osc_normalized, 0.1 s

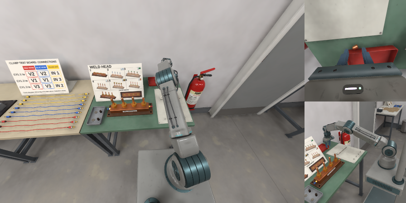R 770 6 44, 12 0 -99, -2 100 0, 40. Base. Head -2 50. Camera 1 147 678, 65 -3 -76, -4 -100 0

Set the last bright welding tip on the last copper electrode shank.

[0.005, -0.001, -0.036, 0.000, 0.001, 0.014, 0.27, 0.000, 0.000, 0.000, 0.000, 0.000]
